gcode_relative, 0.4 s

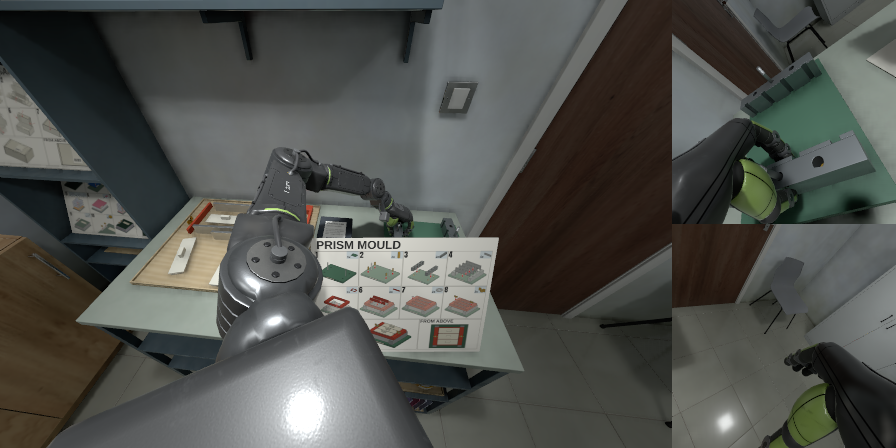R 331 -378 1211, 0 0 -100, 100 1 0, 96, tips 15 -12 123, 21 106 124, 4 106 125, -13 107 122, -28 104 102. L 498 508 845, 6 -1 -100, -94 35 -6, 25, tips 10 -26 124, 25 -64 125, 10 -67 126, -10 -43 56, -22 -42 51. Base. Head 66 43. Camera 57 78 1430, 30 67 -68, 91 -41 0

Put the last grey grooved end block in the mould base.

T1 G91 G1 X0.7 Y0.6 Z0.0
T2 G91 G1 X1.4 Y0.8 Z3.2 A-0.1 B-0.2 C0.1 S9.9
